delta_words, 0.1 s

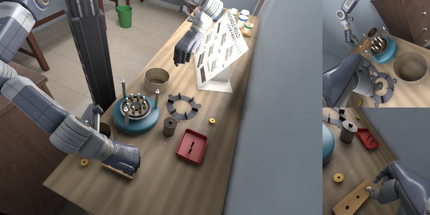R -53 570 220, 0 100 -1, 100 0 2, 8, tips 15 30 124, 15 63 125, 7 43 74, -9 40 66, -21 39 60. L 126 458 635, 0 100 0, 66 0 75, 7, tips 15 -31 125, 15 -62 125, 7 -43 74, -10 -41 66, -22 -39 59. Base. Camera 649, 8 77 63, 100 -10 0

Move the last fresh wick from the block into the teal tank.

R down 12 tipaway 0 close 1t500499500i500500500m500500500r500500500l500500499 L right 0t500500500i500500500m500500500r500500500l500500500 B500500500
